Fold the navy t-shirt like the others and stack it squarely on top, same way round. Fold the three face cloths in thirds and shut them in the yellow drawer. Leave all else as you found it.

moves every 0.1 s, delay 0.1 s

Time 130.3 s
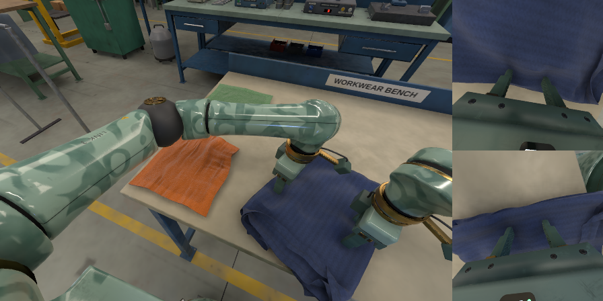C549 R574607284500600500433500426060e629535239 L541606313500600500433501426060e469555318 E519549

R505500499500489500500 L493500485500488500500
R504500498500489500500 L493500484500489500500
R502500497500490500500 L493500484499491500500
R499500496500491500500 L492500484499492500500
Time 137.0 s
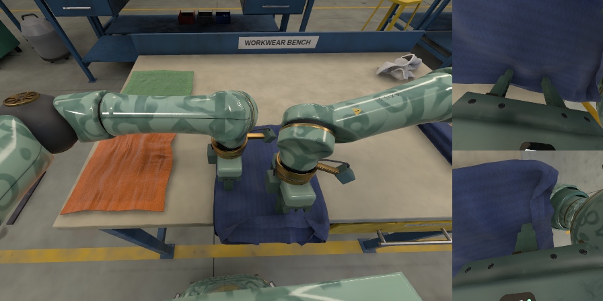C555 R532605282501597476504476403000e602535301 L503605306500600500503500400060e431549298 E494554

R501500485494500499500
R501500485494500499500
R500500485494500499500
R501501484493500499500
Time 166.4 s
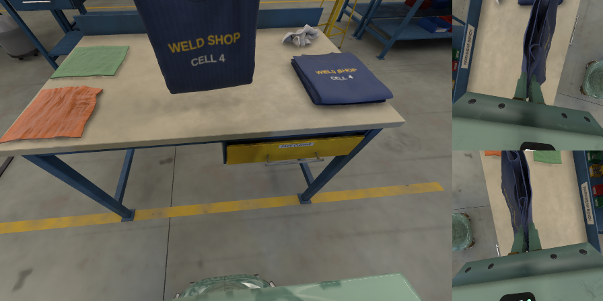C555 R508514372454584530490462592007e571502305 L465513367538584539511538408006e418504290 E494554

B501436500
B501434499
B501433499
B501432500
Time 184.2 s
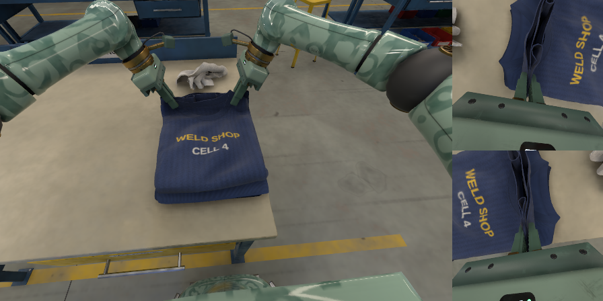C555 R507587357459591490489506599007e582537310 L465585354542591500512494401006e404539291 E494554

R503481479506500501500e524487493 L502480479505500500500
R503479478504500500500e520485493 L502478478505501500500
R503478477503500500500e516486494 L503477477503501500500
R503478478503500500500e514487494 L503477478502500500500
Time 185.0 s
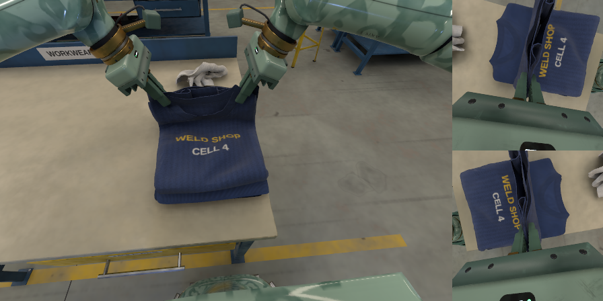C555 R509568338458591502489493599007e597526303 L467566335541590511512507401006e391530281 E494554

R503478478502500500500 L503477478502500500500
R503478478502500500500 L502477478502500500500
R502477478503499500500 L502477478503501500500
R503478478503499500500 L502477478503501500500
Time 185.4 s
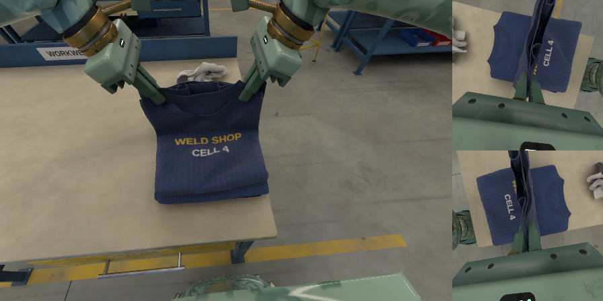C555 R510559329457590506490489599007e601520300 L468556325541590515512511401006e387524277 E494554

R503478478503500500500 L503477478503500501500
R503479479 L502478479502500501500
R503481480502500500500 L502480480502500500500
R502481481 L502481480
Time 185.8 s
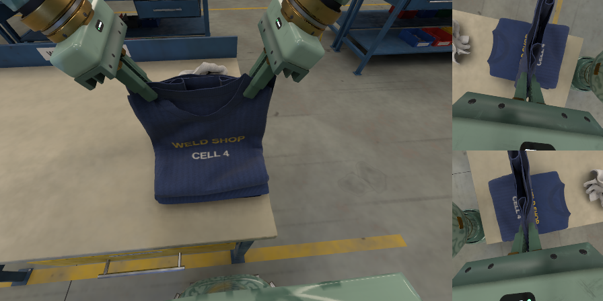C555 R511550321457590509490485598007e604515298 L469548317540590518512515402006e386519275 E494554

R502481480501500500500 L502481481501500500500
R502481480502500500500 L502480481502500500500
R503481481 L503480480502500500500
R503481481502499500500 L502480480502500501500
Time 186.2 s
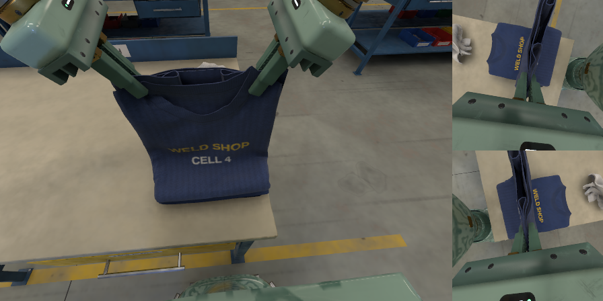C555 R512541311457589512490482598007e606508293 L470539307540589521512518402006e384512270 E494554

R502481481 L502480481
R502481480502500500500 L502480481502500500500
R502482481 L502481481
R502482484502500500500 L502481483501500500500
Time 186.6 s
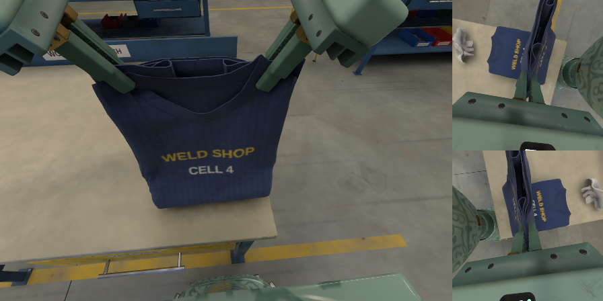C555 R513533303456589514490479597007e607502289 L471530299540589524512521403006e384506267 E494554

R502482487 L502481487502500500500
R502482488501500500500 L502481489
R501481488502500500500 L501481489501500501500
R501481488 L501481488502500501500
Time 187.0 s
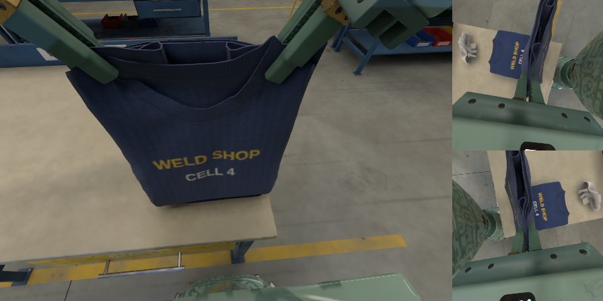C555 R514526298456589516490478597007e607499287 L472523294540588525512522403006e385502265 E494554

R502484488501500500500 L501483488
R502491490 L501490489
R501497491 L501497491
R501500491 L501501491
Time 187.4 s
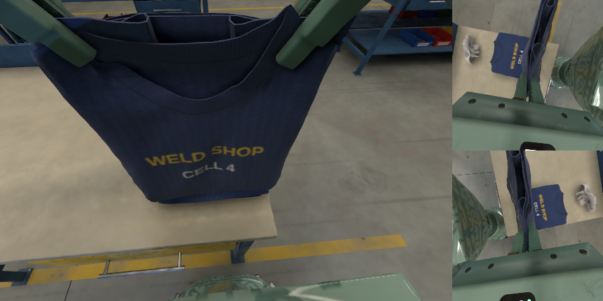C555 R514519293456588517490476597007e607494284 L472517288539588527511524404006e386497262 E494554

R501501491 L501501491
R501504494 L501503494
R501507499 L500507499
R500509502 L499509502
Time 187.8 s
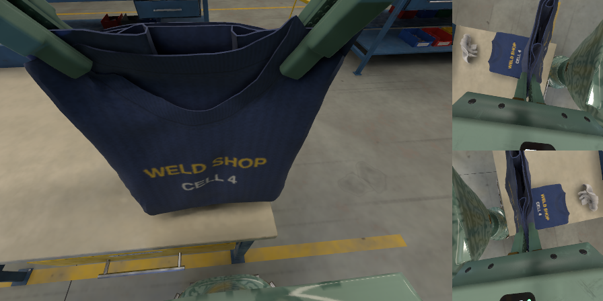C555 R515520290456588517490476596007e608494283 L473518286539588527511524404006e385497262 E494554

R500509502 L499509501
R500508500 L500509500
R500509501 L500509502
R499513510499500500500e502507504 L499513510499500500500
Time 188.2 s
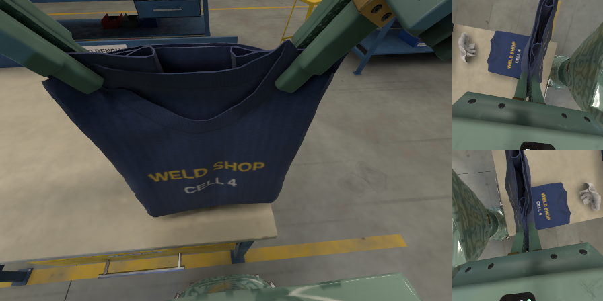C555 R514525290456588517490476597007e608497285 L473522286539588526511524404006e384500263 E494554

R498518519 L497518518
R498520523498500500500 L497520522498500499500
R498519522498500500500 L497520522498500499500
R498518521498500500500 L497519521499500500500
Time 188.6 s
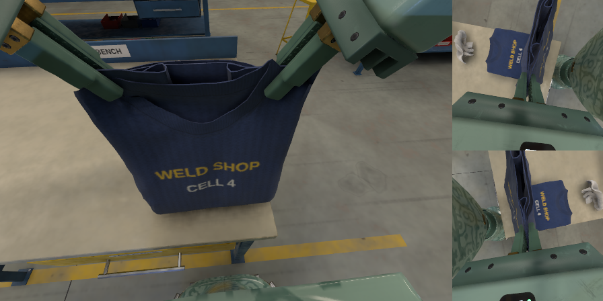C555 R514533298456589515490479597007e608503289 L472530294540589524511521403006e383507266 E494554

R497518521498500500500 L497519521499500500500
R497518521 L497519521498500500500
R498518521499500499500 L497520522498500500500
R498518521498500499500 L498519521498500500500
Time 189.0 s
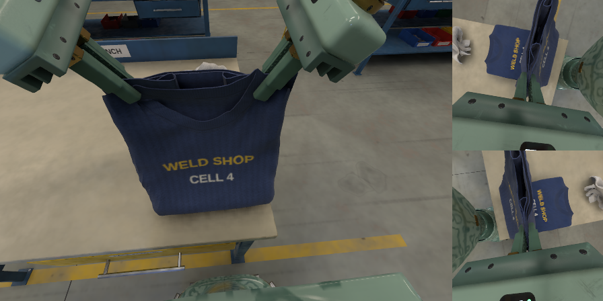C555 R513540307456589512489482598007e607508292 L470538303540589521511518402006e384512270 E494554

R498518521498500500500 L498519521498500500500
R498518521498500500500 L497519521498500500500
R498517519 L497518520
R498510512499500500500 L498511512
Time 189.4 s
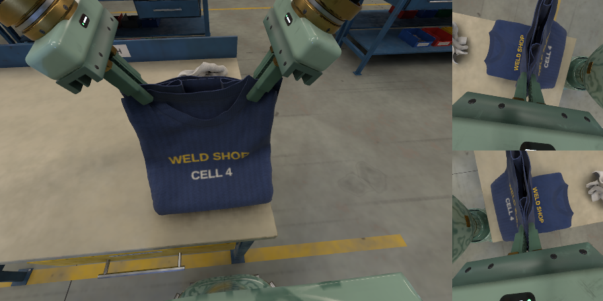C555 R512549316457590509489485598007e605514296 L469546313540590518511514402006e385518273 E494554

L500503503500500500500
hold
R501499498
hold
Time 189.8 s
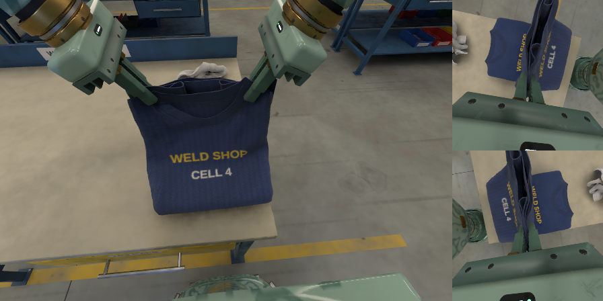C555 R511552320457590508489486598007e604516298 L469549316541590517511514402006e385521275 E494554

hold
hold
hold
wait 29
R499505506 L499506506499500500500
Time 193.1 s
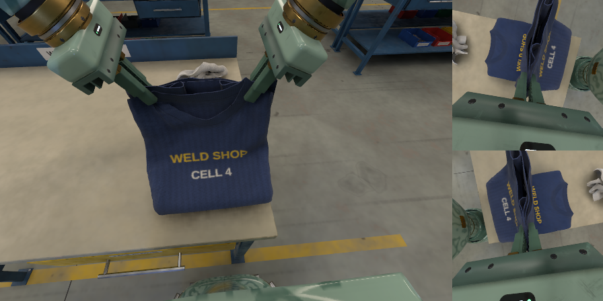C555 R511552319457590508489486598007e604516297 L469549316541590517511514402006e385521275 E494554

R498511512499500500500 L498512512e502504503
R498515515498500500500 L498515516498500500500
R499514515498500500500 L498514515
R499513514498501500500 L498514514499499500500
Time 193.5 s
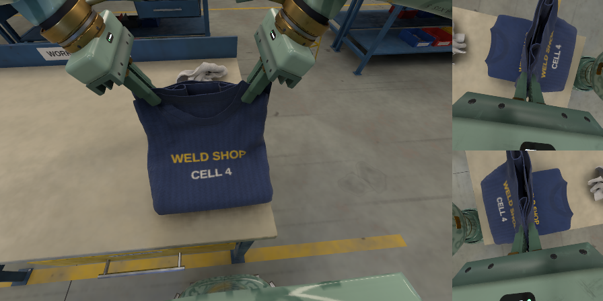C555 R511558325457590505489489599007e602520300 L468555322541590515511511401006e387523277 E494554

R498513514 L498514514498499500500
R498513514499500500500 L498514514498500500500
R499514515498500500500 L498515514498500500500
R499513515498500500500 L498514515
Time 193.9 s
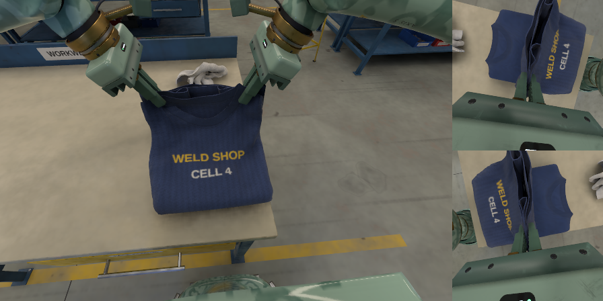C555 R510564332457590503489492599007e600524302 L468562329541590512511508401006e389527279 E494554

R498513514 L498514515499500500500
R498513514499500500500 L499514514498500500500
R498513514498500500500 L499514514
R499512513498500500500 L498513513498500499500
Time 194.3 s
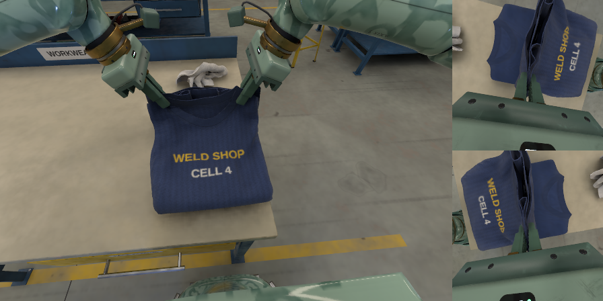C555 R509570338458591500489495599007e596528304 L467568335541591510511505401006e392531282 E494554

R499512512498500500500 L498512512497500499500
R498511512497500500500 L498511512497500500500
R498511512497500500500 L499512512497500500500
R499511512497501499500 L498512512498500500500
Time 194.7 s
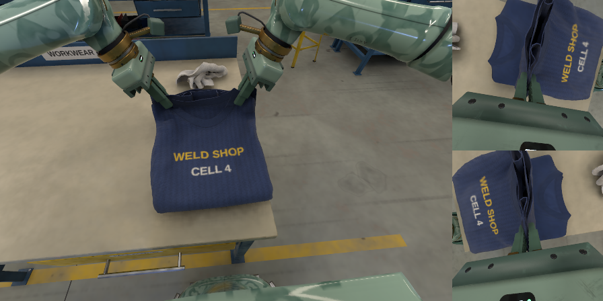C555 R508576344458590496489499599007e592532306 L466574341542591505511500401006e395535285 E494554

R499512512497501499500 L499512511498499500500
R499512512497500500500 L499512511497499500500
R499511512497500500500 L499512512497500500500
R499511512498500500500 L498512512497500500500
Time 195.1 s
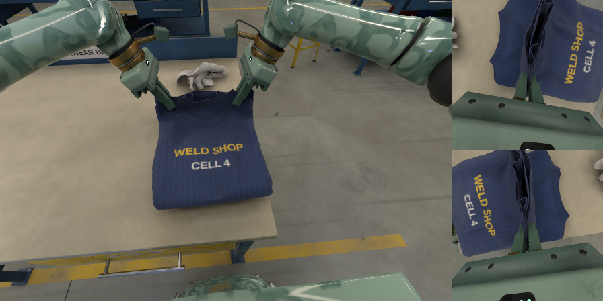C555 R508581349458590492489504599007e589534308 L466579346543590502512496401006e398537287 E494554

R498511512498500500500 L498512511497500500500
R499511511496500499500 L499511510496500500500
R499511509494500499500 L499511509495500500500
R499511509494500499500 L499512508494500500500
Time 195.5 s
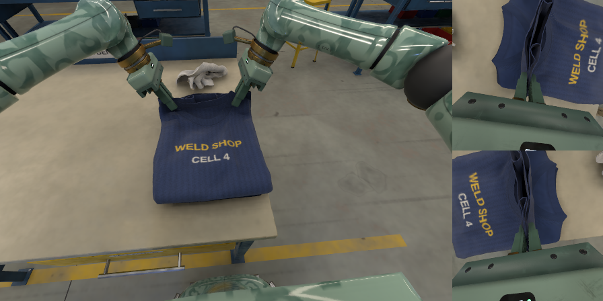C555 R507586354459590485489511599007e581538310 L465585351543590495511489401006e406540291 E494554

R499511509495501499500 L499512508494499499500
R499511509495501499500 L498511508494499499500
R499511508495500499500 L498510508495500500500
R499506505497500500500 L499506505
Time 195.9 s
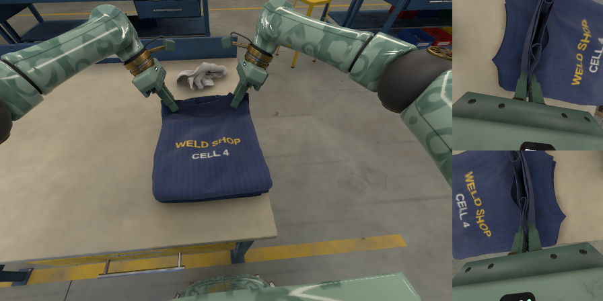C555 R507591358460589479490519598007e574540311 L465590355545589488511481403006e411542294 E494554

L500502501
hold
hold
L500500500499500500500
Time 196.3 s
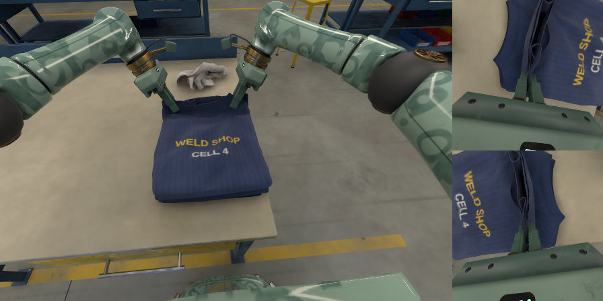C555 R507592359460589477490520597007e571541312 L465591356544589487511480403006e414542295 E494554

hold
R501500500
hold
R500500500
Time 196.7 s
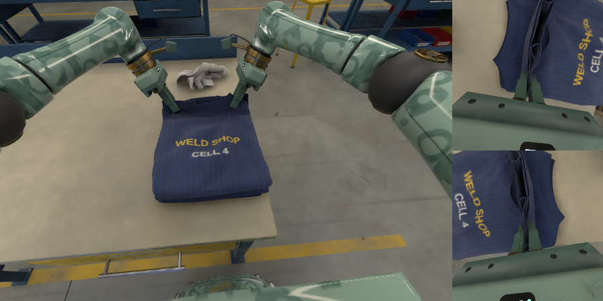C555 R507592359460589477490520597007e571541312 L465591356544589486511479403006e415542295 E494554

hold
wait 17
R500498502500500500503 L500499501500500500510
R500497503499499500513 L499498503500500500514
R499497504 L499497504
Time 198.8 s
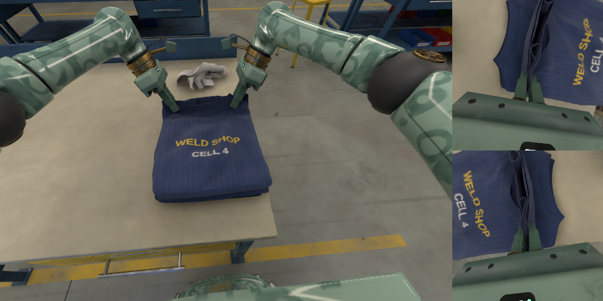C555 R507592359460589477489520597020e569541312 L465591356544589486511479403020e416542296 E494554

R499497503500500499510 L500497504500500500510
R499497503 L500497504
R500497504501500500505 L500497504501500500505
R499497507503500501500 L499496507504500500500
